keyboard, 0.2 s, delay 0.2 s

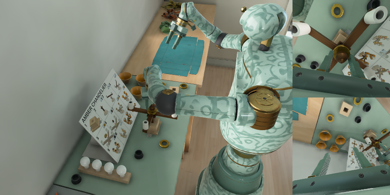R 124 724 1301, -43 88 -22, 46 0 -89, 64. L 8 889 949, -2 100 0, -99 -2 -12, 42. Base. Camera 1047, -2 66 76, 100 3 0

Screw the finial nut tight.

L> q25
